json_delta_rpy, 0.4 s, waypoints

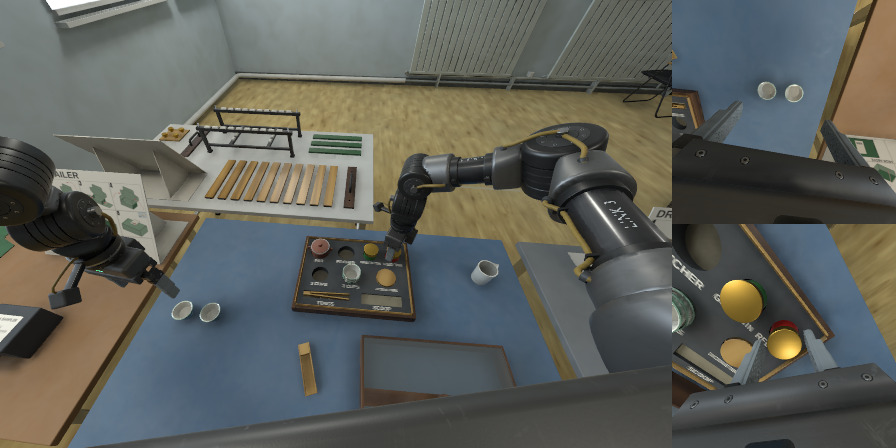R 534 -236 64, 0 0 -100, 78 -63 0, 54. L 400 359 223, 0 0 -100, 31 95 0, 110. Base. Camera 128 -9 692, 65 -7 -76, -11 -99 0

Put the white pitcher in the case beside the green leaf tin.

{"right": {"position": {"x": -7.5, "y": -22.0, "z": 40.3}, "rotation": {"roll": 0.0, "pitch": 0.0, "yaw": -11.1}, "grip": 0.65}, "left": {"position": {"x": -0.2, "y": -0.1, "z": 0.1}}, "base": {"forward": 0.2, "left": 0.0, "turn_left": 0.0}}
